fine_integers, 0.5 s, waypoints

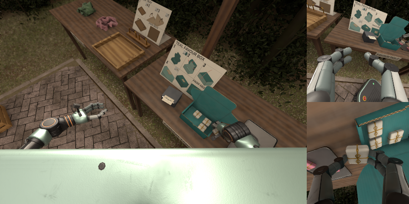R 296 -394 113, 25 -22 -94, 86 50 11, 45, tips 0 -32 145, 12 31 146, -12 31 146. L 407 287 206, 57 -73 -36, -71 -67 24, 30, tips 0 24 146, 12 -23 147, -12 -23 147. Base. Camera 115 -1 825, 47 0 -88, -1 -100 0
29597,-39412,11295,14247,24140,-931,4539,0,-3169,14536,1151,3097,14627,-1151,3061,14628,40660,28653,20630,20647,-6979,12470,3017,0,2438,14577,1151,-2289,14660,-1151,-2289,14660,0,0,0

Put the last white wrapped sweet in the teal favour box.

38024,-26952,11305,11434,25324,472,3082,0,-2210,14313,1152,2409,14479,-1151,2226,14448,40685,28730,20585,20640,-6980,12475,3011,0,2443,14596,1152,-2290,14699,-1152,-2290,14699,5,23,1
